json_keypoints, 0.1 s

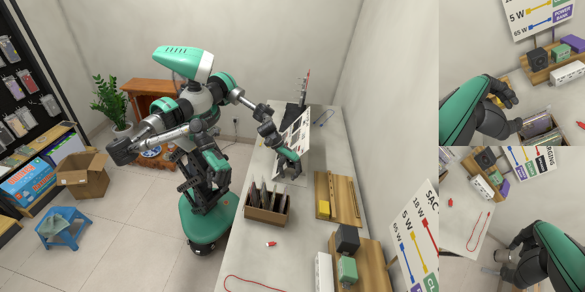R 496 -352 1217, 11 -45 -89, 98 20 1, 19, tips 15 23 124, 15 71 126, 6 43 74, -10 40 66, -21 39 59. L 623 -51 1114, 19 -28 -94, -90 -43 -6, 23, tips 15 -28 124, 23 -66 125, 6 -66 126, -10 -40 66, -22 -39 59. Base. Camera 874 -711 1828, -54 55 -63, 74 67 -5
{"right": {"points": [483.4, -297.6, 1323.1, 476.7, -355.9, 1216.6, 515.4, -348.0, 1217.1], "thumb": [14.6, 22.8, 124.2], "index": [15.5, 71.0, 125.6], "middle": [6.5, 43.3, 74.2], "ring": [-9.6, 40.5, 65.8], "little": [-21.3, 39.1, 59.2]}, "left": {"points": [599.2, -17.9, 1226.7, 603.3, -60.5, 1112.5, 641.8, -42.0, 1115.0], "thumb": [15.0, -27.9, 124.4], "index": [23.4, -65.7, 125.2], "middle": [6.3, -65.6, 125.6], "ring": [-9.7, -40.3, 65.7], "little": [-21.5, -39.1, 59.2]}, "base": [0.0, 0.0, 0.000]}

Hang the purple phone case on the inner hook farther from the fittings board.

{"right": {"points": [483.6, -298.3, 1322.9, 476.8, -356.6, 1216.3, 515.5, -348.7, 1216.9], "thumb": [14.7, 22.6, 124.2], "index": [15.4, 70.6, 125.6], "middle": [5.7, 43.5, 74.3], "ring": [-9.6, 41.0, 65.1], "little": [-20.8, 39.5, 58.6]}, "left": {"points": [600.9, -18.2, 1214.3, 605.0, -60.7, 1100.2, 643.3, -42.3, 1102.6], "thumb": [15.1, -27.6, 124.4], "ring": [-9.8, -40.2, 65.1], "little": [-21.3, -39.1, 59.3]}}
